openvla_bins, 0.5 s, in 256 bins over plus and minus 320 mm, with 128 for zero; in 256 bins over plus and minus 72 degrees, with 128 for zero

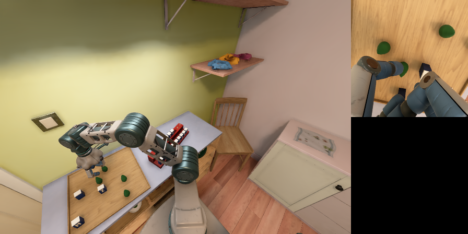R -428 289 654, -2 77 63, 13 63 -77, 31, tips 0 -26 158, -23 0 98, 0 24 157, -21 0 125. Base. Camera 1576, 0 -78 -62

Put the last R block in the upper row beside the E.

91 157 112 127 89 94 49 128 128 128 128 128 128 128 128 128 128 128 128 128 128 128
